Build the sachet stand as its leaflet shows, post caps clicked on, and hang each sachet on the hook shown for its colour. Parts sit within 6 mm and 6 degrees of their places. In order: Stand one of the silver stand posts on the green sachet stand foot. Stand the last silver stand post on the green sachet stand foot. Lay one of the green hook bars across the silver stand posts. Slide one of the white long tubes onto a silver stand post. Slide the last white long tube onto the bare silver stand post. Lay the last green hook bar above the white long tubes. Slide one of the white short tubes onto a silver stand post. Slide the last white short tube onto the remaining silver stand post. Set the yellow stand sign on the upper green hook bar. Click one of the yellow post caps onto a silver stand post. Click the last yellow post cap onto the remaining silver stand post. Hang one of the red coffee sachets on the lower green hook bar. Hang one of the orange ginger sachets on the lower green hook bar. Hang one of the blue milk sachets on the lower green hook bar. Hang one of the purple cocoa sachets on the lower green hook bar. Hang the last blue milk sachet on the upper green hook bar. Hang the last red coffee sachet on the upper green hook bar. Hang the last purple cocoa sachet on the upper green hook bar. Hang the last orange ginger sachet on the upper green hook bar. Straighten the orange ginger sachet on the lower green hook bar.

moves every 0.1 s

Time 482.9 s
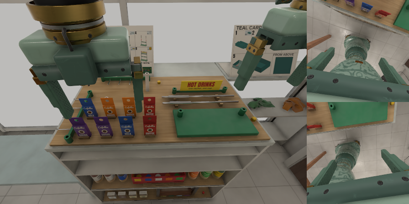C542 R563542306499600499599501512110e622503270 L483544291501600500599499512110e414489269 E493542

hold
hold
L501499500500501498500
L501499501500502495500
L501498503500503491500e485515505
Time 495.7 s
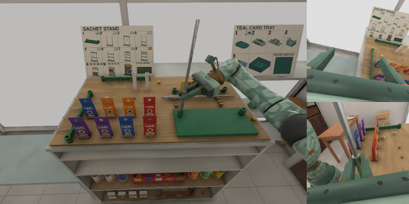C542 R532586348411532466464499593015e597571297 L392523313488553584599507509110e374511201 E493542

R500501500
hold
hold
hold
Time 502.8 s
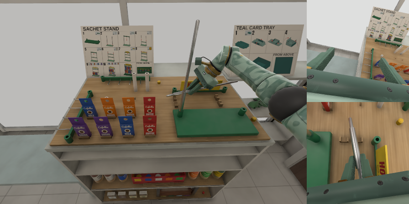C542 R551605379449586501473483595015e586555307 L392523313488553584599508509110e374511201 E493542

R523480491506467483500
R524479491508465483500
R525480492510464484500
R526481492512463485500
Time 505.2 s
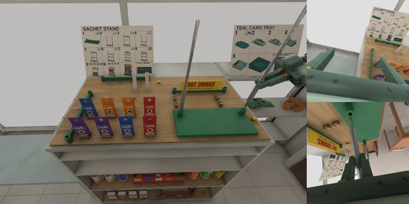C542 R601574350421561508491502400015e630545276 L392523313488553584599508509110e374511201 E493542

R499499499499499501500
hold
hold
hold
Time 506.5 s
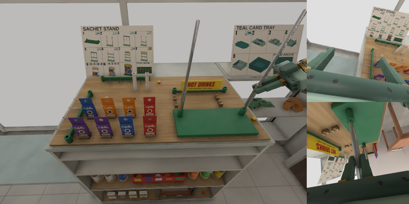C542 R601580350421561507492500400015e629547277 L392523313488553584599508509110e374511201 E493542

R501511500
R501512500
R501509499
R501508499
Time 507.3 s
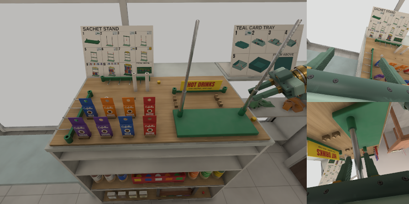C542 R602587350421561506492500400030e628549277 L392523313488553584599508509110e374511201 E493542

hold
hold
R512490499 L497510508502505500466
R525479497 L493519517503510500460
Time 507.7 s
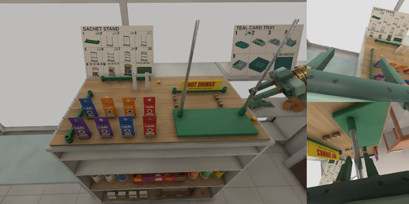C542 R603585350421561506492500400030e628549278 L391524314490553585599508507105e372513202 E493542

R532468492500500498500 L490520519504515500460
R530460487500499495500 L490515515505518500460
R521455482500499492500 L491511512505519500500
R509453478500500490500 L491509512504519500495
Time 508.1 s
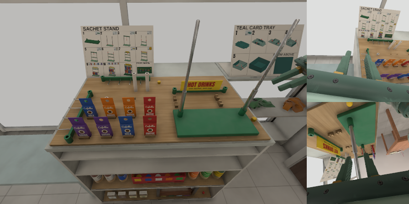C542 R615570345425566506492500400030e630541276 L387532321512547587598508483034e368527205 E493542

R494453478501502488500 L489510515502520500500
R484453480501504486500 L488510518501522501500
R476454482500507485500 L489511521500524502500
R472455484499511485500 L491512524499524502500
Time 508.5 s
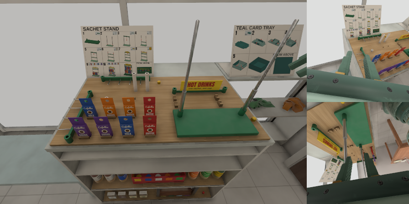C542 R609551337440579511486503401030e635535266 L383536329538546580588509453030e366540218 E493542

R470457484499514485500 L492516527496522504500
R470461485499517486500 L494517529494521506500
R474468485499518488500 L496518528493518508500
R480477487498516492500 L498517524493515510500
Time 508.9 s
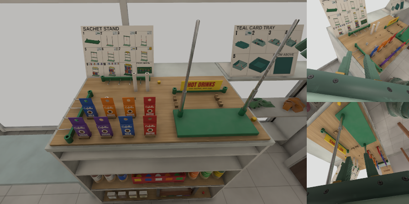C542 R598535332461590521464507407030e635530266 L381543340558553562568510428030e372549247 E493542

R489487492499510496500 L499510514495508507500
hold
L499500499
L499499499500499501500
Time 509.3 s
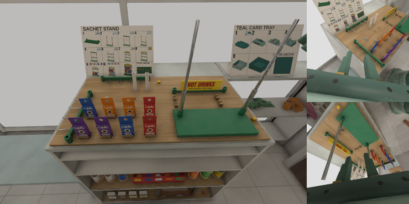C542 R595532330467591524456507410030e634528267 L381546344559559555562511422030e375547255 E493542

R500500499
hold
hold
hold
L499499499
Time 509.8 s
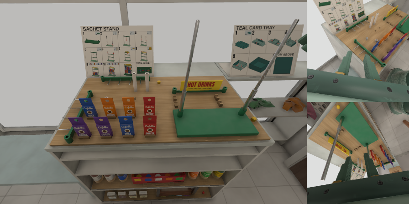C542 R595532330466591524457507410030e634528267 L381546344559559555562511422030e375547255 E493542

hold
hold
hold
B501499500
B503495499
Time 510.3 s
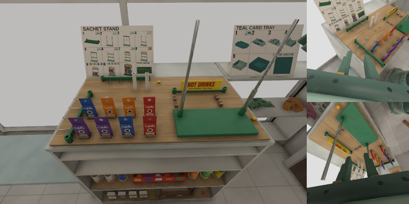C542 R595532330466591524457507410030e634528267 L380545344559559555562511422030e375547255 E493542

B507488498
B511482496
B514476495
B517471494
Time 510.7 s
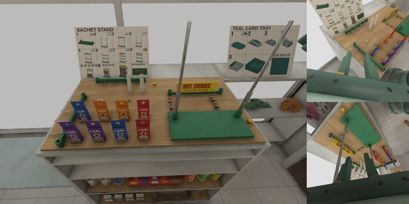C542 R595532330466591524457507410030e634528267 L380545344559559555562511422030e375547255 E493542

B520466493
B523462492
B525459492
B526457491
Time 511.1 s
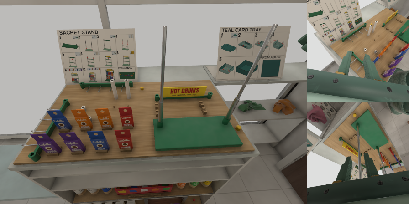C542 R595532330466591524457507410030e634528267 L380545344559559555562511422030e375547255 E493542

B527455491
B527454491
B527454491
B526455491
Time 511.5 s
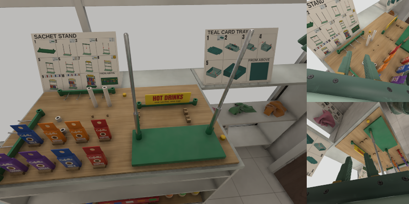C542 R595532330466591524457507410030e634528267 L380545344558559555562511422030e375547255 E493542

B525457491
B524461492
B522465493
B519469494
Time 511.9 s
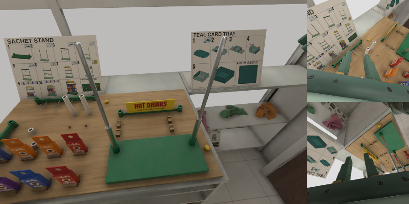C542 R595532330466591524457507410030e633528267 L380545344558560555562511422030e375547255 E493542

B515474494
B512480495
B508486497
B505492499
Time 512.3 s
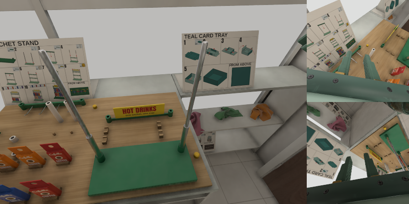C542 R595532330466591523457507410030e633528267 L380545344558560555562511422030e375547255 E493542

hold
hold
hold
hold
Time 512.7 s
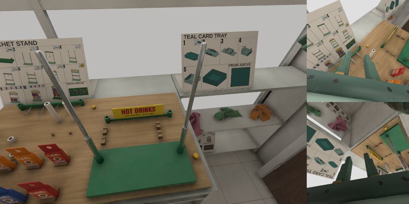C542 R595532330466591524457507410030e634528267 L380545344559559555562511422030e375547255 E493542

hold
R500502500 L500502500
R500509500e500511503 L500510500e500512503
R500519501e500520504 L500519501e499522504
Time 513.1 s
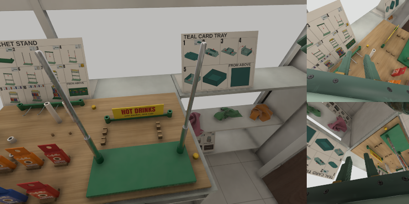C542 R595533330466591524457507410030e634529267 L380546344558559555562511422030e375548255 E493542

R500526502499500500500e501526504 L500527502499500500500e498528503
R500524502e501525503 L500524501e497526501
R500520499e501523503 L500520499e496524500
R500519498e501524503 L500518498e495524500
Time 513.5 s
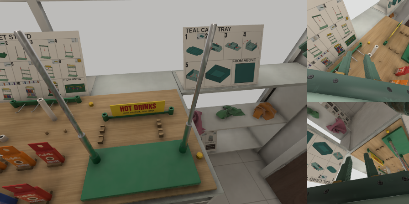C542 R595534326466591523457507410030e635531265 L381548340558560555562510422030e375550252 E493542

R500517498e501525505 L500516498e495524500
R501511498e500521506 L501510499e496519501
R501503497501500500500 L500502498501500500500
hold
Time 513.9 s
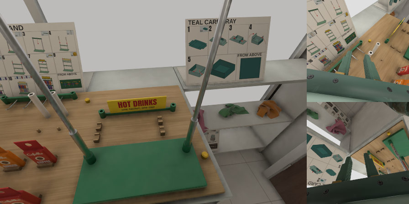C542 R596531322466591523456507410030e636530262 L381544336558560555562511423030e373549248 E493542

hold
hold
hold
L500515506498505502500
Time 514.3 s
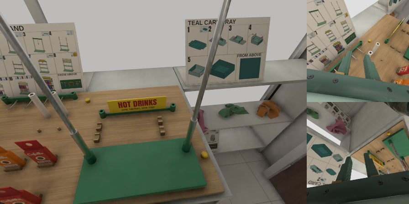C542 R596531322466591524456507410030e636531262 L381544336558559555562511423030e373549248 E493542

L500530512496511507500
L499541522491517516500
L499543528488520525500
L503542531487518533500
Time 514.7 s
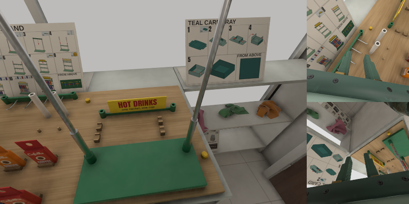C542 R596531322467591524456507410030e636531262 L381560344555576536542512410030e383545265 E493542

L507541531488515537500
R500499499 L510540529490511540500
L511539527492509540500
L510533521495507535500
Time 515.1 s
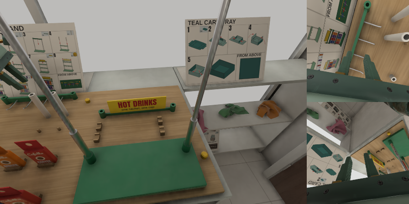C542 R596531322466591524456507410030e636531262 L385577356512598515517513402030e399542280 E493542

L508525514498505526500
L505513507500502515500
L502505502
L500500500
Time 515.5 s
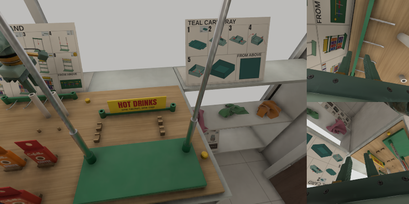C542 R596531322466591524456507410030e636531262 L387584360489598513510514402030e402546282 E493542

hold
L499502500
L497512500498500500500
L495523500497499501500
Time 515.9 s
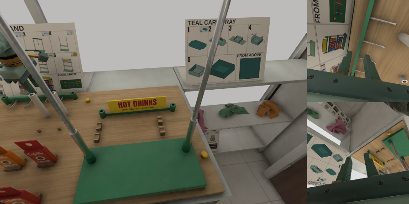C542 R595531322466591524456507410030e636531263 L387586360489599512510514401030e403547283 E493542

L495527501497499501500
L496524501
L497517501
L498512501
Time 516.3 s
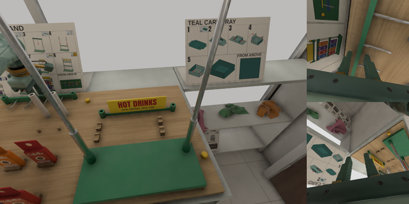C542 R596531322466591524456507410030e636531262 L385596360488599509511511401030e406549284 E493542

hold
hold
hold
L500500499500500500470
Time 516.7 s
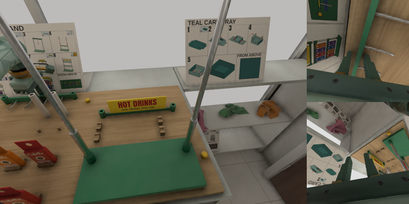C542 R596531322466591524456507410030e636531262 L385597361488599510511511401030e406550285 E493542

hold
hold
L500500500
L500498500
L500489500
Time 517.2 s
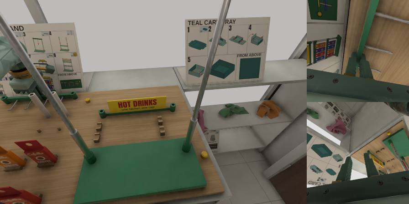C542 R596531322466591524456507410030e636531262 L385597360488599509511511401009e406550285 E493542

L500477499
L500467493500499500500
L501465486500498500500e482492489
L503473475500497501500
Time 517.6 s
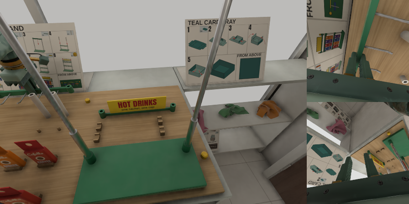C542 R595531322466591524456507410030e635531262 L385586358487599510512511401009e402547282 E493542

L506484465499496501500
L509495463498496501500
L510501469498496501500
L508502481
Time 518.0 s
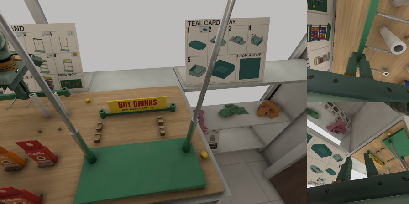C542 R596532322466591524457507410030e636531262 L388583345484598509517512402009e390551272 E493542

L504501492
hold
L500500499499500500500
L500499499
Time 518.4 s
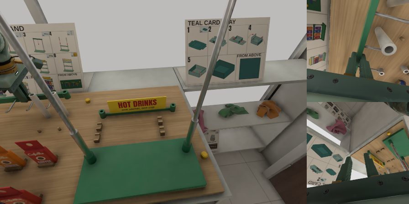C542 R596532322466591524456507410030e636531262 L389583343484598507518510402009e389551271 E493542

hold
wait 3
L501499499
hold
hold
